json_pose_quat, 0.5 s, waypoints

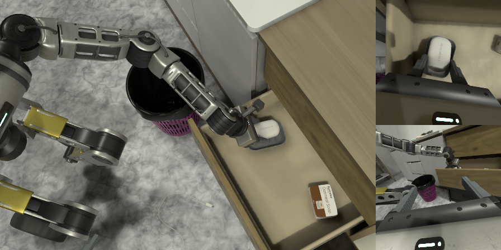R 380 -160 252, 18 98 -11, 98 -18 -1, 110. L 615 297 71, 42 32 -85, 56 -83 -4, 54. Camera 688 -132 1141, -25 33 -91, 94 31 -14
{"right": {"position": [0.380, -0.160, 0.252], "rotation": [0.429, -0.574, -0.477, -0.509], "gripper": 0.110}, "left": {"position": [0.615, 0.297, 0.071], "rotation": [0.098, -0.921, -0.274, -0.259], "gripper": 0.054}}

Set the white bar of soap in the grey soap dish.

{"left": {"position": [0.614, 0.295, 0.037], "rotation": [0.098, -0.921, -0.273, -0.259], "gripper": 0.052}}
